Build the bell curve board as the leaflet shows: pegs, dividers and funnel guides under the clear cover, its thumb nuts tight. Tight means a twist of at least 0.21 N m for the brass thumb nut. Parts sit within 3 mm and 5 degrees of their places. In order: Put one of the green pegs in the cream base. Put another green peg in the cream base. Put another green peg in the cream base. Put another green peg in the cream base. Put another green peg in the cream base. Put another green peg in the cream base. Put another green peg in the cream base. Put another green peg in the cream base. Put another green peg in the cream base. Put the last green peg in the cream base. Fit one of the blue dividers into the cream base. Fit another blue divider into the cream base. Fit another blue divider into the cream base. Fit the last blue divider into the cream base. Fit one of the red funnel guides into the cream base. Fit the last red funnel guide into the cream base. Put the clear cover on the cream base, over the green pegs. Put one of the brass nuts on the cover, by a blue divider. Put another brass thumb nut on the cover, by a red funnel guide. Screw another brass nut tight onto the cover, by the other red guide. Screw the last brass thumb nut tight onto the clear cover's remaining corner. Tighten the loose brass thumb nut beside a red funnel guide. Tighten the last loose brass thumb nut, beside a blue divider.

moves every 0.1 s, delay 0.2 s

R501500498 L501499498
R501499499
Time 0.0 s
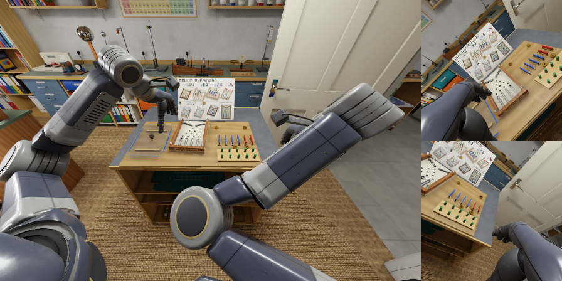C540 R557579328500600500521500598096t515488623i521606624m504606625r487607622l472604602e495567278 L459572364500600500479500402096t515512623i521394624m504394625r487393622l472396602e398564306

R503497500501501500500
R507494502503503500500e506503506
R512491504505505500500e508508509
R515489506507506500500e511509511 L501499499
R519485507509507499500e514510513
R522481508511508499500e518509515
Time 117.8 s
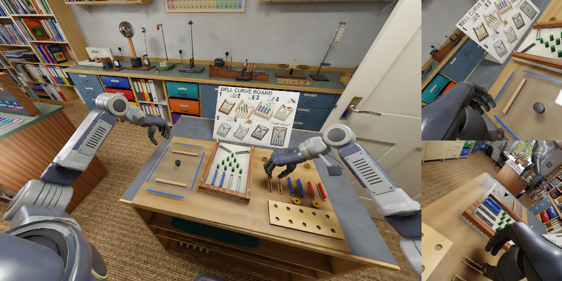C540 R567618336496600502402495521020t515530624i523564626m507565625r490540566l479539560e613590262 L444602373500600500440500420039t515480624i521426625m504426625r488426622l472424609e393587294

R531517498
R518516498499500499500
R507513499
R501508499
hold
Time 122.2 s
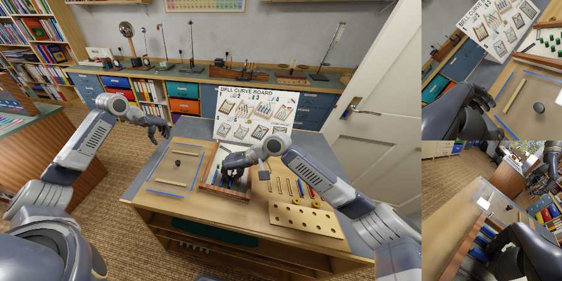C540 R518623337496600501404496527001t515538624i523553625m507554625r490542556l478542551e599592279 L444602373500600500440500420039t515480624i521426625m504426625r488426622l472424609e393587294

hold
R502500499
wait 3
R501499499501502500500
R501500499504504500500
R501501499505504499500
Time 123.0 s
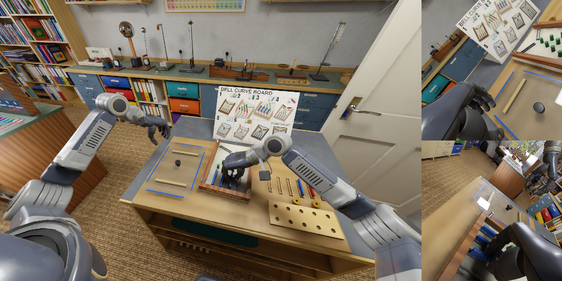C540 R518623337496600501404496527001t515538624i523553625m507554625r490542556l478542551e599593279 L444602373500600500440500420039t515480624i521426625m504426625r488426622l472424609e393587294

R500502499
R499503498502501500500
R499503496501500500500
R500502496499500500500
R501502498497500501500
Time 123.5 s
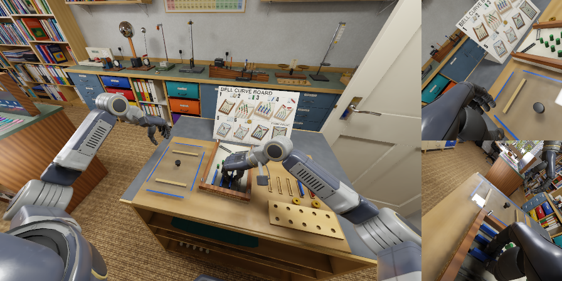C540 R518624337497600507405495532001t515538624i523553625m507554625r490542556l478542551e600594277 L444602373500600500440500420039t515480624i521426625m504426625r488426622l472424609e393587294

R501502500496500502500
R501503501496500501500
R501503500497500501500
hold
hold
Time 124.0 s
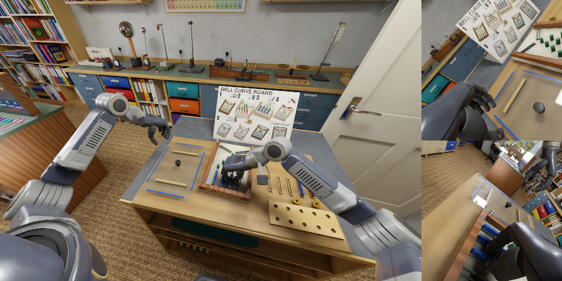C540 R518626336496600501405496532001t515538624i523553625m507554625r490542556l478542551e599595278 L444602373500600500440500420039t515480624i521426625m504426625r488426622l472424609e393587294

Rt502512496i499493497m499495498r500501500
R501499499t501504499i500498499m500498499
Rt500499500i500501500m500501500r500499500
Rt500498500i499502500m500502500r500499500
Rt500497500i500503500m500503500
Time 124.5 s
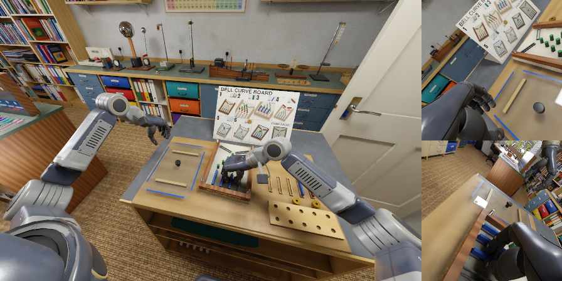C540 R518626336495600500405495532002t515537624i524554625m507555625r490543556l478542551e599595278 L444602373500600500440500420039t515480624i521426625m504426625r488426622l472424609e393587294

Rt500496500i500504500m500504500
Rt500493500i500508500m500507500r500500503l501498503
Rt500495500i500507500r500499504l500499503
Rm499505500r500499507l501498506
Rm499505501l500499504
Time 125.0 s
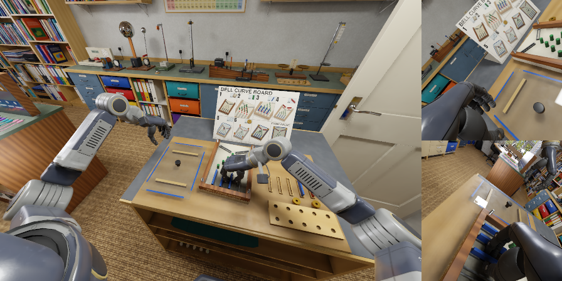C540 R518626336495600500405495532015t514531624i523561625m507560625r490541558l478541553e599595278 L444602373500600500440500420039t515480624i521426625m504426625r488426622l472424609e393587294

R500498499m499505501r500500504l500500503
R500492499m500506502r500500502l500500502
R502485499r500500502e502489505
R512481499500499500500m500501500
R526481498m500498500l501500501
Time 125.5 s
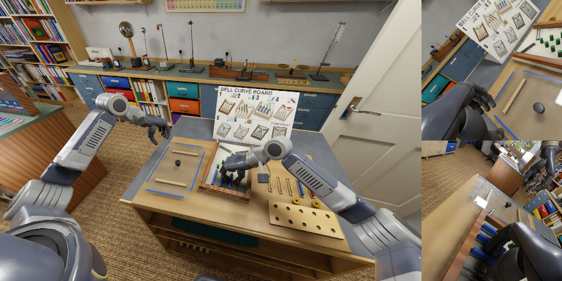C540 R518623336495600500405495532021t515529624i523564625m506566626r490540565l478540558e600593278 L444602373500600500440500420039t515480624i521426625m504426625r488426622l472424609e393587294

R540485497500498500500
R550489497500498500500m500498500e518496482
R554493497500498500500e518497479
R555496496500497499500e516497479
R555500496500497499500e513498481
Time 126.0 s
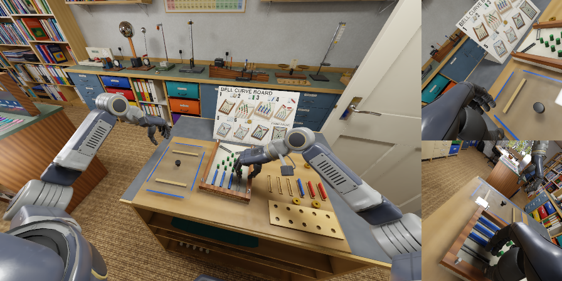C540 R537615336495600501404495529020t515529624i523564625m506565626r490541566l479540559e609590270 L444602373500600500440500420039t515480624i521426625m504426625r488426622l472424609e393587294

R555502497500498500500e512498483
R555504497500498500500e510498485
R555505497500497499500e508496488
R553508497500497499500e506496490
R551511497e505497492
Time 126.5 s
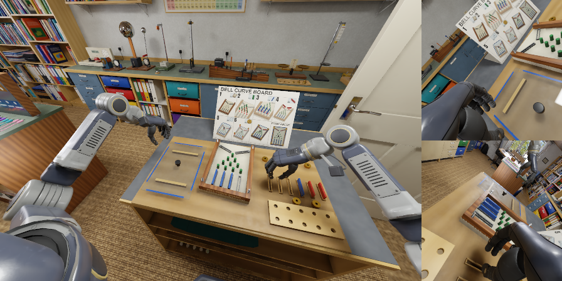C540 R567616335495600501403495525020t515529624i523564625m506564626r490541566l479540559e615589260 L444602373500600500440500420039t515480624i521426625m504426625r488426622l472424609e393587294

R543515497500498500500e503499495
R532517497
R518516498500499499500
R507514499
R501508499
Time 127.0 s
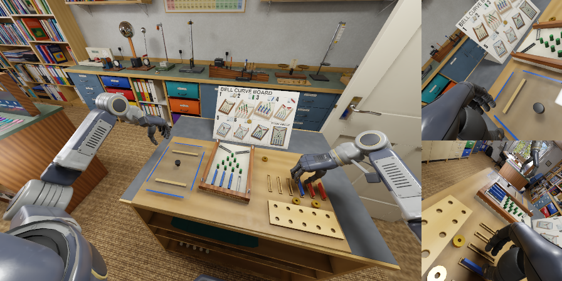C540 R590624334495600501402495521020t515529624i523564625m506564626r490541566l479540559e616590257 L444602373500600500440500420039t515480624i521426625m504426625r488426622l472424609e393587294

hold
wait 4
R499499499
hold
hold
hold
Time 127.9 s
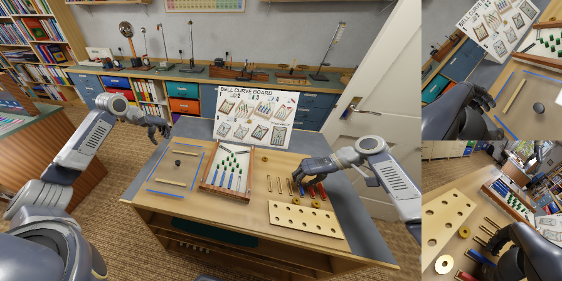C540 R591627334496600501402496521020t515529624i523564625m506564626r490541566l479540559e616590256 L444602373500600500440500420039t515480624i521426625m504426625r488426622l472424609e393587294

R500504499t500505500i500495500m500494500
R500509499
R500510498i500494500m500494500
R500507499t500504500i500494500m500494500
R500504499t500504500i500494500m500494500
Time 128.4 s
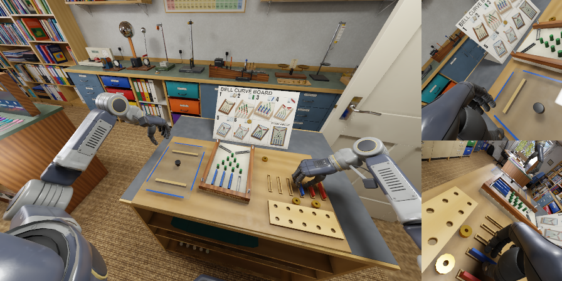C540 R591630333496600501402496521010t515534624i524559626m506558626r490541566l479540559e615592256 L444602373500600500440500420039t515480624i521426625m504426625r488426622l472424609e393587294

Rt500504500i500494499m500494499
Rt500501500i500496500m500499499
Rt501507498i499497499m500497498
Rt502514495i498495498m500494497r500500497l500500498
R500499499t502518493i498493496m499492496
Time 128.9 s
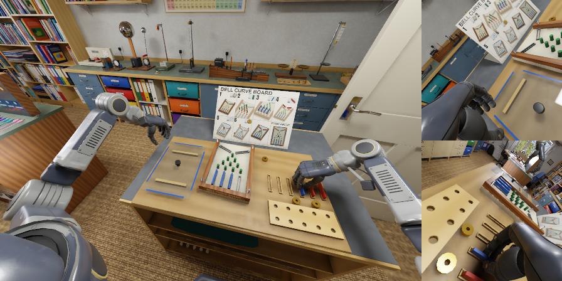C540 R591631334496600501402496521003t515536625i524554626m506554625r490541566l479540559e615593256 L444602373500600500440500420039t515480624i521426625m504426625r488426622l472424609e393587294

R499492499t502516494i498492496r500500497l501500497
R496485499t502516494i498491496m499490495r500500497
R487479499500501500500l501501498e502492502
R475476499r500500497l500500498e502492503
R464475499500501500500e500495506
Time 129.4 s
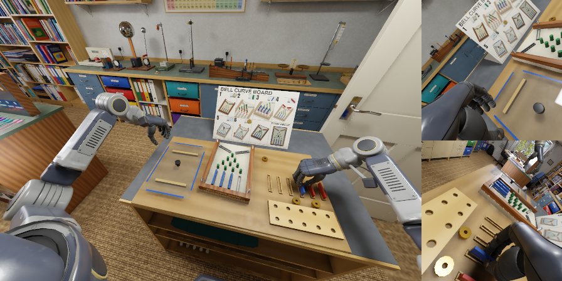C540 R588626333496600501402496521001t515538624i523554625m506554625r490540561l479540556e616591256 L444602373500600500440500420039t515480624i521426625m504426625r488426622l472424609e393587294

R456477500500501500500m500491496r500501497l500500498e497498509
R452480500500502500500e495498512
R451483500r500501497l500501498e494498514
R450486500500501501500e493497516
R449489500500501501500
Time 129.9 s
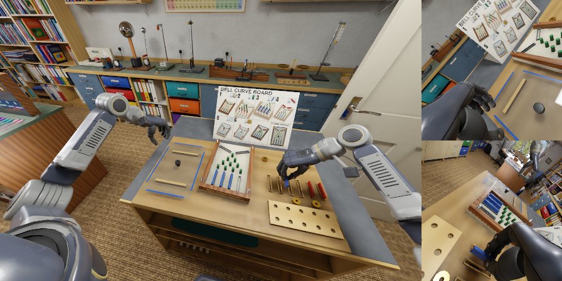C540 R565614334497600501403497524001t515538624i523554625m507554626r490541558l479540553e614589261 L444602373500600500440500420039t515480624i521426625m504426625r488426622l472424609e393587294

R449492499501502500500r500501499l500501499
R449497499501502500500
R450504500e486500520
R454512500500501501500
R467519499
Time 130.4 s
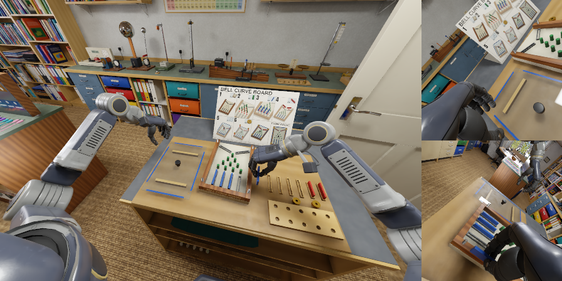C540 R537612334496600501404496526001t515538624i523554625m507554626r490542556l478542551e608588272 L444602373500600500440500420039t515480624i521426625m504426625r488426622l472424609e393587294

R479523498
R491520499
R498515499
hold
R501502499
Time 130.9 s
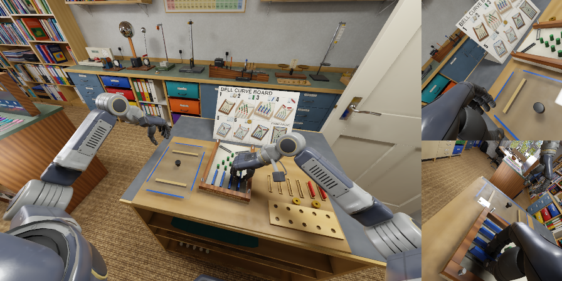C540 R526622334496600501404496527001t515538624i523554625m507554626r490542556l478542551e603593274 L444602373500600500440500420039t515480624i521426625m504426625r488426622l472424609e393587294

hold
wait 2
R500499498
R500499499503500500500
R501500499508499500500
R501502499509498500500e504503493
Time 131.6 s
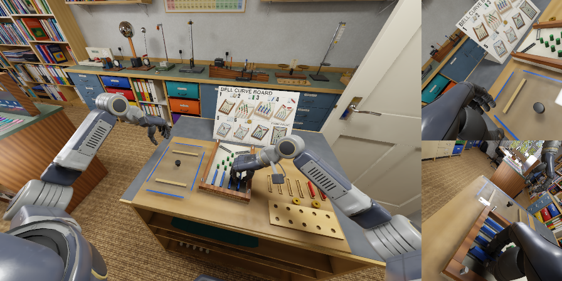C540 R526623334496600503404495527001t515538624i523554625m507554626r490542556l478542551e604594273 L444602373500600500440500420039t515480624i521426625m504426625r488426622l472424609e393587294

R499503499506498500500
R499503498i499492497m498490495r499501499
R500502496
R500502496499501500500
R500502498497500501500
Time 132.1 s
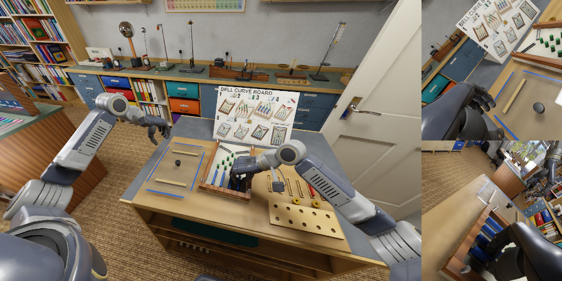C540 R526624334496599512403493524001t515538624i524554625m506553626r490543556l478542551e605596271 L444602373500600500440500420039t515480624i521426625m504426625r488426622l472424609e393587294

R500502499496500501500
R501503501496500501500
R501502501497500501500
hold
hold
